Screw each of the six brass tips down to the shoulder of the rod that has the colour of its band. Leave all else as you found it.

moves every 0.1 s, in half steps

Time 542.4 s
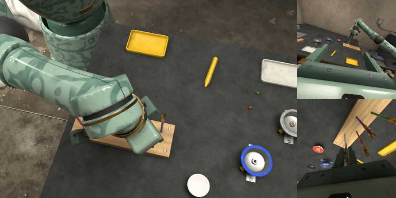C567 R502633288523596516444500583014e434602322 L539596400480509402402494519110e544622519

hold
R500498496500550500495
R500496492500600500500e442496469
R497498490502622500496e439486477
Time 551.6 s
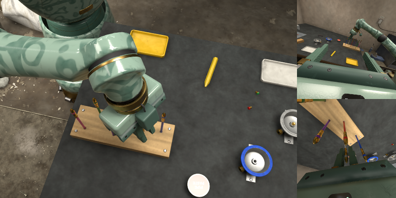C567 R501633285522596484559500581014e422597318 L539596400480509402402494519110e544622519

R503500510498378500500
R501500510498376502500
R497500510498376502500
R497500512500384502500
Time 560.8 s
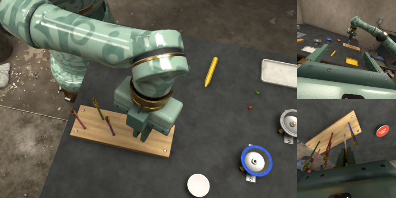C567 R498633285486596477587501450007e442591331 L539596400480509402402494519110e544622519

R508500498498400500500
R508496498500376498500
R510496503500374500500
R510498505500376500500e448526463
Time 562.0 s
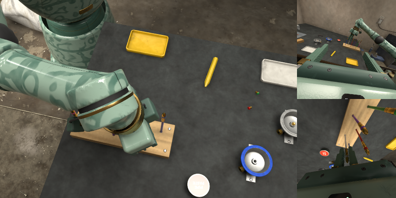C567 R501633288524596513455500589014e431602320 L539596400480509402402494519110e544622519

R498500506500470500500
hold
hold
R502496494498552500495
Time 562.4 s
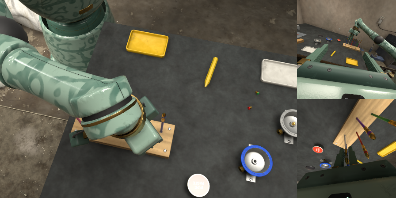C567 R501634288522596516443500582014e434602322 L539596400480509402402494519110e544622519

R503496490498602500500
R501498490500624498497e437488474
R501498490500624498500
R497498490502624498497
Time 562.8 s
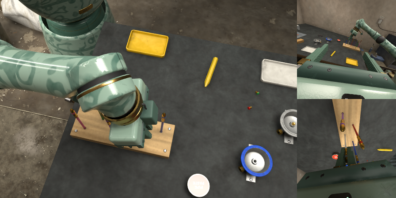C567 R502633286526596494519501598008e423600317 L539596400480509402402494519110e544622519

R494498492500624498500
R492500494500624498500
R492500496500622498500
R490500497500624500500
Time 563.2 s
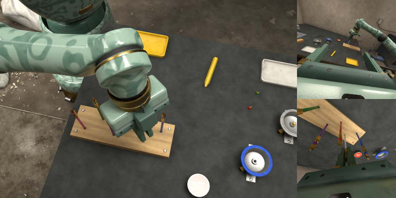C567 R500633285512596476588500547007e426593320 L539596400480509402402494519110e544622519

R490500499502624500500
R490500501502624498500
R490500501500618498500
R494500502498574498500
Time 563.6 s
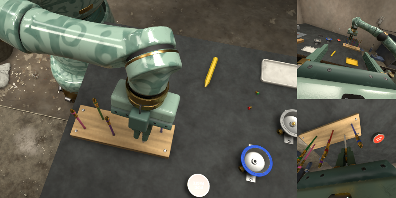C567 R498633285489596476592501461007e439591329 L539596400480509402402494519110e544622519

R498500502498528500500
hold
hold
R504500498500448498507e459482476
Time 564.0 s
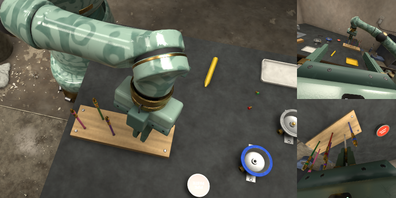C567 R498633285485596477587501450007e443591331 L539596400480509402402494519110e544622519

R508500498500400500500
R508500498500378500500
R510498503500376500500
R510496505498376500500
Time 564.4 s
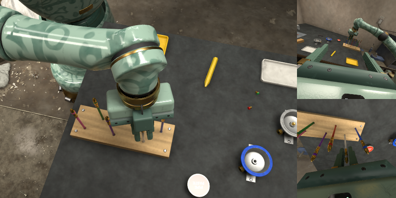C567 R499634284503596473599501515014e429591322 L539596400480509402402494519110e544622519

R508498506498376500500
R506498506500378500500
R506500508500376500500
R503500510500376500500
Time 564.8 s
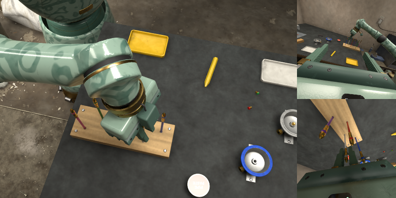C567 R501633286523596486550500587014e422599317 L539596400480509402402494519110e544622519

R499500510500376500500
R499498510498376502500
R499500510498384500500
R498500508498428500500
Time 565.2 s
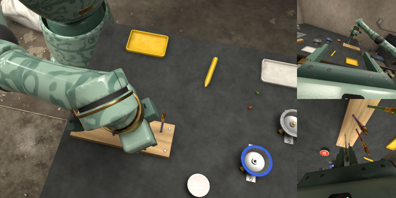C567 R501633288525596513455500589014e431603320 L539596400480509402402494519110e544622519

R498500504498472500500
R498498502
hold
hold
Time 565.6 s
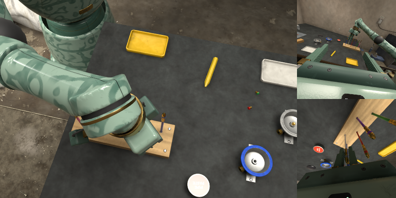C567 R501633288523596515444501583014e433603321 L539596400480509402402494519110e544622519

R502498496502550500495e469496484
R502498492502600500500
R499498490502622500497
R499500490502626498500
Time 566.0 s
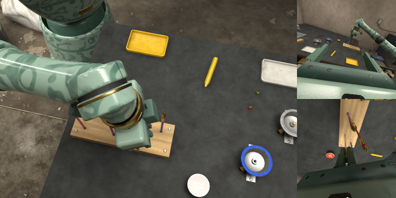C567 R502633287527596501497500600008e425601318 L539596400480509402402494519110e544622519

R496500492502624498497
R494500492502624498500
R492500494502624498500
R490500495502624498500e529458526
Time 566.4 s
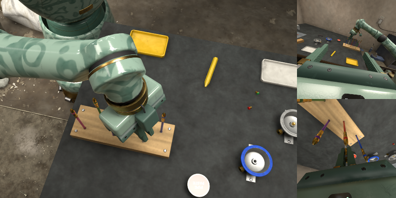C567 R501633285518596479576500565007e424595319 L539596400480509402402494519110e544622519

R490500499502624498500e546458535
R490502501502624498500
R490502503502624498500
R492502506500618498500
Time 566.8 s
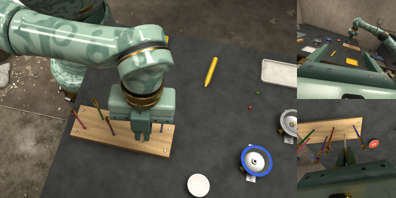C567 R499633284498596473600500492007e435589327 L539596400480509402402494519110e544622519

R496500504500574498500
hold
R500500502500504498500
hold
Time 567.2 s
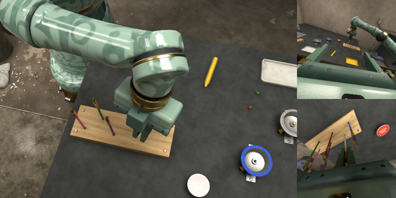C567 R498633285485596476586501450007e442591332 L539596400480509402402494519110e544622519

hold
R506502500500448498507
R510502501500398498500
R510498499500376498500
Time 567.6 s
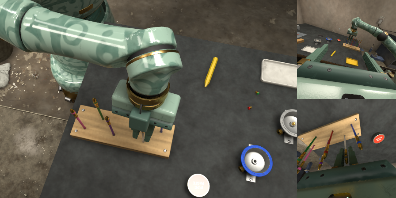C567 R499634285494596473598501481014e435590327 L539596400480509402402494519110e544622519

R510496501500374498500
R510498505498374500500e442524463
R508498506498374500500
R506498508500376500500
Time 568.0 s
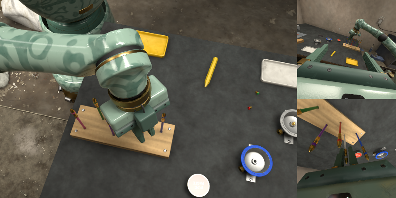C567 R501634285518596479576500565014e423594319 L539596400480509402402494519110e544622519

R504498508500376500500
R502500508498376500500
R501500510498378502500
R499500512498376502500
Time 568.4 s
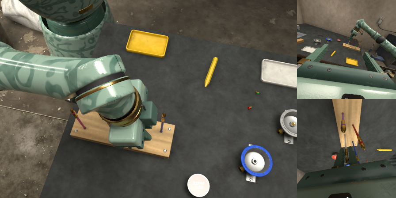C567 R501634287527596501496500600014e425602317 L539596400480509402402494519110e544622519

R497500512500384500500
R498502508500424500500
hold
hold
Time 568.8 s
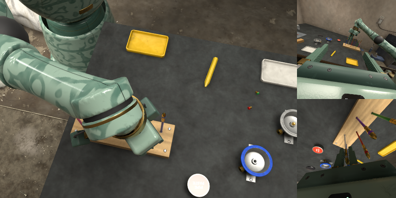C567 R501634288523596516444499583014e434602322 L539596400480509402402494519110e544622519

hold
R498496494498550500495
R501494490498600500500e432496468
R497496490500622498497
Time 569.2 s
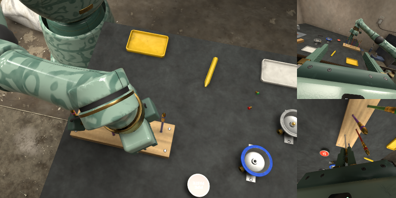C567 R501634287526596506474500597009e427602318 L539596400480509402402494519110e544622519

R499498490500624498500
R494498492502626498497
R494498492502624498500
R492498494500624498500
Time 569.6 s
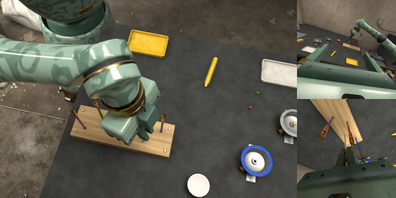C567 R501634285521596484560500580007e423597318 L539596400480509402402494519110e544622519

R490498495500624498500e529458526
R488500497500626498500e544458535
R488500499502622498500
R488500501502624498500
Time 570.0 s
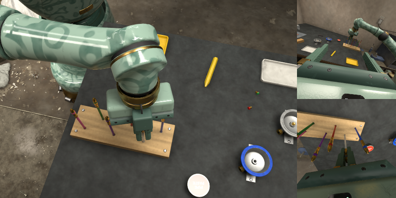C567 R499634284500596473600501503007e431589325 L539596400480509402402494519110e544622519

R490500503500614498500
R494498502498574500500 L498498502
R496498502
hold
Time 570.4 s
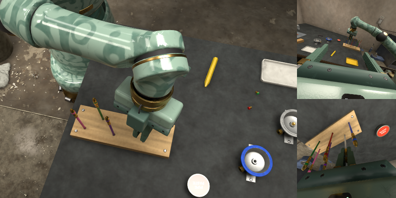C567 R498634285485596477587501450007e442591332 L539596400480509402402494519110e544622519

hold
R502500498500450498507
R506500498500400500500
R508500498498376500500
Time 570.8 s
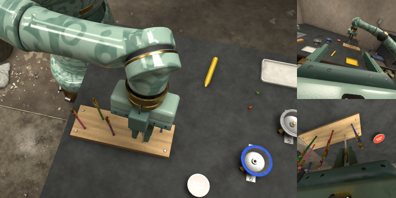C567 R498634284494596474598501482014e435590327 L539596400480509402402494519110e544622519

R510498503498374500500
R510496505500376500500
R508496504500376500500
R506498506500376500500
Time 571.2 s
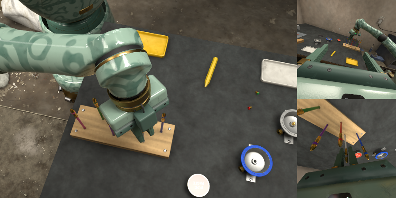C567 R500633285515596478582501557014e424595319 L539596400480509402402494519110e544622519

R504500508500378500500
R503500510498378500500
R501500510498376500500
R499500510498376502500
